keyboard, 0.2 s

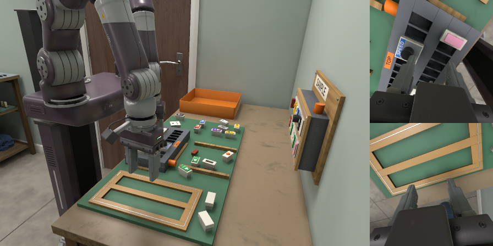R -95 355 505, -1 100 0, 89 0 -46, 55. L -109 382 765, 0 100 0, -100 0 6, 55. Base. Camera 481, 1 40 92, 100 -3 0

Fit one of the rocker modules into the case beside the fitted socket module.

L> d30 w37 q13
